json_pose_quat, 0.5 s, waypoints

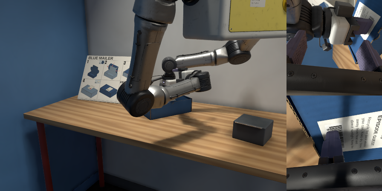R 498 -39 85, 3 0 -100, 100 4 3, 0. L 414 -43 188, 98 4 -18, -17 -1 -98, 94. Camera -557 558 437, 88 -38 -27, -40 -92 -2
{"right": {"position": [0.498, -0.039, 0.085], "rotation": [0.010, 0.691, 0.723, 0.010], "gripper": 0.000}, "left": {"position": [0.414, -0.043, 0.188], "rotation": [0.464, -0.554, 0.530, -0.444], "gripper": 0.094}}

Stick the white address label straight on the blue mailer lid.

{"right": {"position": [0.561, -0.035, 0.097], "rotation": [0.010, 0.691, 0.723, 0.013]}, "left": {"position": [0.413, -0.043, 0.188], "rotation": [0.465, -0.553, 0.530, -0.444]}}
